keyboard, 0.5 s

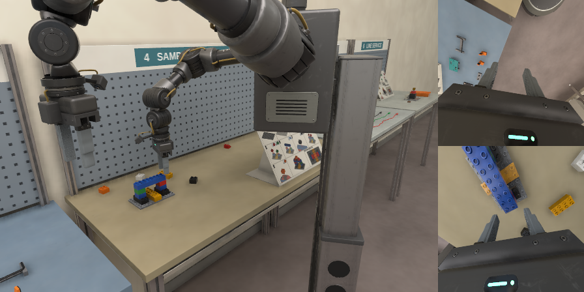R -237 465 1097, 0 100 0, -48 0 88, 54. L -275 196 526, 0 100 0, 83 0 -56, 54. Base. Camera 575, -1 32 95, 100 3 0

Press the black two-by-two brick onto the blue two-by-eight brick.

R> d85 f29 w73 e30
